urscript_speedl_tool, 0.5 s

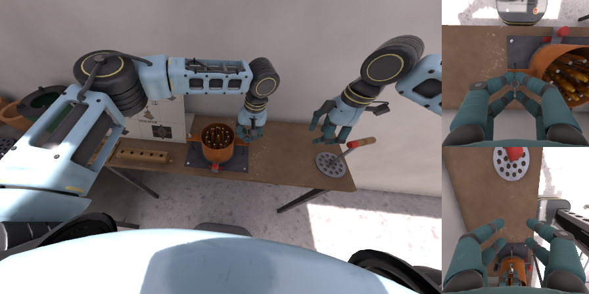R 307 363 277, 0 100 1, -12 1 -99, 33, tips 19 -25 131, 19 25 131, -19 25 131, -19 -25 131. L 94 425 322, 0 100 0, -99 0 11, 0, tips 19 5 130, 19 -8 130, -19 -7 130, -19 6 130. Base. Head 7 57. Camera 1369, 0 84 54, 100 0 0

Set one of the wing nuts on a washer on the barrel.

speedl(in_tool([0.000, 0.000, 0.000, 0.00, 0.00, 0.00]), a=5) # right
rq_move(178) # right
set_thumb([0.000, 0.000, 0.000]) # right
set_index([0.000, 0.000, 0.000]) # right
set_middle([0.000, 0.000, 0.000]) # right
set_ring([0.000, 0.000, 0.000]) # right
speedl(in_tool([0.000, -0.001, 0.007, 0.00, 0.00, 0.00]), a=5) # left
rq_move(255) # left
set_thumb([0.000, 0.001, 0.003]) # left
set_index([0.000, 0.000, 0.000]) # left
set_middle([0.000, 0.000, 0.000]) # left
set_ring([0.000, 0.000, 0.000]) # left
set_base([0.000, 0.000, 0.000])
set_head([0.00, 0.00])
